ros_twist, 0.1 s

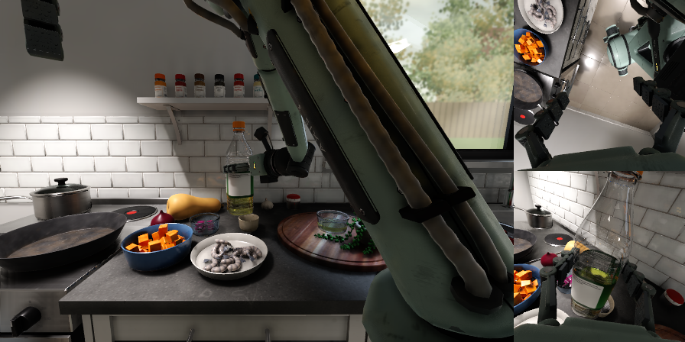R 601 -458 217, 98 -13 -18, -13 -99 0, 79. L 355 -58 374, 0 0 -100, -99 15 0, 116. Camera 134 -66 292, 70 -70 -13, -71 -71 0

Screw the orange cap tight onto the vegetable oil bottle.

right_twist: {linear: {x: -0.112, y: 0.208, z: -0.001}, angular: {x: 0.00, y: 0.01, z: 0.89}}
right_gripper: {position: 0.070}
left_twist: {linear: {x: 0.000, y: 0.000, z: 0.000}, angular: {x: 0.00, y: 0.00, z: 0.00}}
left_gripper: {position: 0.116}
